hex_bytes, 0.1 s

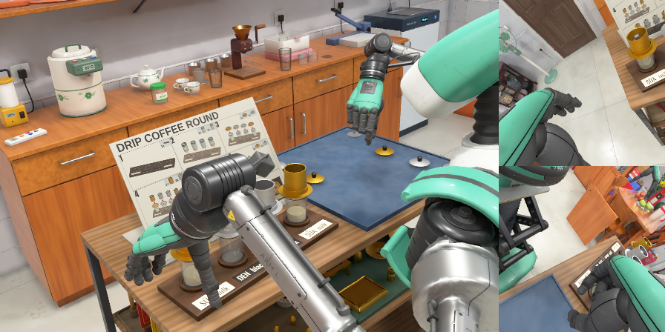R 261 488 1134, -1 100 1, -43 0 -90, 13, tips 15 27 124, 15 67 125, 7 44 74, -10 40 66, -22 39 59. L -125 442 557, 0 100 0, 80 0 -61, 96, tips 15 12 123, 21 -106 124, 4 -106 125, -13 -107 122, -28 -104 102. Base. Camera 685, -3 43 90, 100 7 0

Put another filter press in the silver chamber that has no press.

89E7077FA7F9804807DDD800800800800800800800800800800800800800800800800800800800800800000800800800800800800800800800800800800800800800800800800
